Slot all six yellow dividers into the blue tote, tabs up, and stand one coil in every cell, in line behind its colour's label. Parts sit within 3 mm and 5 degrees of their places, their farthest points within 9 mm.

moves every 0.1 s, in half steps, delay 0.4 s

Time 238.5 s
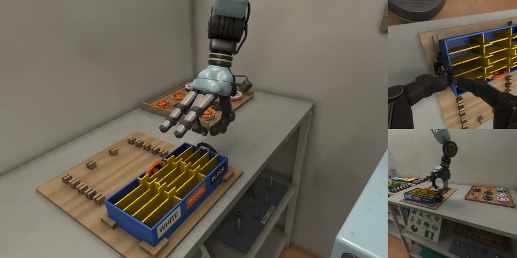C529 R499593404482594470431466436013t500481658i530624657m500517660r470623659e531434359

R498500499504494501500
hold
hold
hold
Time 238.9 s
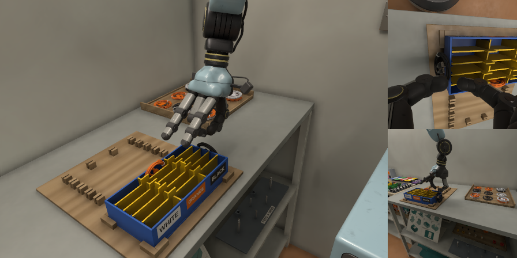C529 R498593403484596478442473423013t500481658i530624657m500517660r470623659e533431355

hold
R499506502504502498500
R497514501509506494500
R496524499513508492500e472508478
R496528499514508490500
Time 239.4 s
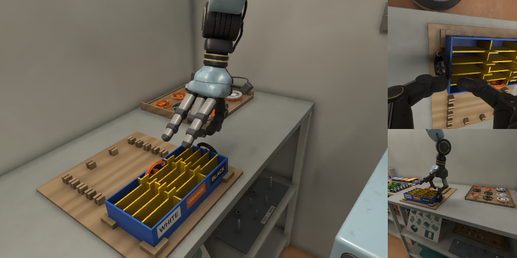C529 R498593403484596478443473423013t500481658i530624657m500517660r470623659e533431355

R497528501510506492500
R500522500
R502516501
R500510500
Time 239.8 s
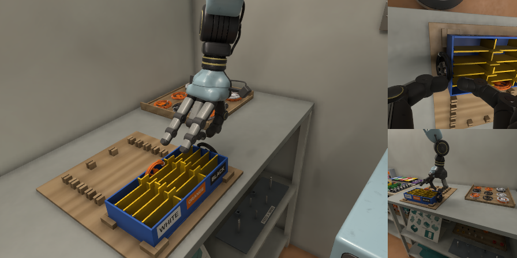C529 R497596403487598485439480423013t500481658i530624657m500517660r470623659e528433352

R500506500
hold
hold
hold
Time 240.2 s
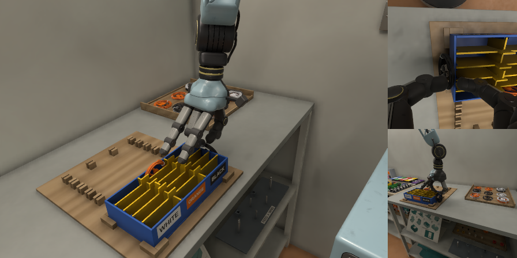C529 R497600403490599488437484424013t500481658i530624657m500517660r470623659e526435353

Rt500502500m500498500r500502498
Rt500505500m500495500
Rm500495500
Rt500505500m500495500
